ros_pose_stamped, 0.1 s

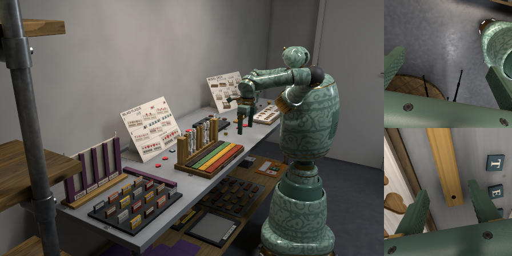R 560 -521 94, 0 0 -100, 100 0 0, 53. L 175 563 275, 0 1 -100, 0 -100 -1, 110. Base. Camera -400 1985 839, 49 -80 -35, -85 -52 0
right_pose: {position: {x: 0.5596, y: -0.5214, z: 0.0938}, orientation: {x: 0.706, y: 0.709, z: -0.002, w: 0.000}}
right_gripper: {position: 0.0528}
left_pose: {position: {x: 0.1753, y: 0.5629, z: 0.2752}, orientation: {x: -1.000, y: -0.001, z: 0.000, w: 0.004}}
left_gripper: {position: 0.1100}
base: {forward: 0.0000, left: 0.0000, turn_left: 0.000}

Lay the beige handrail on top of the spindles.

right_pose: {position: {x: 0.5599, y: -0.5213, z: 0.0933}, orientation: {x: 0.706, y: 0.708, z: -0.003, w: 0.000}}
left_pose: {position: {x: 0.1754, y: 0.5635, z: 0.2748}, orientation: {x: -1.000, y: -0.001, z: 0.000, w: 0.004}}
base: {forward: 0.0001, left: 0.0002, turn_left: 0.000}
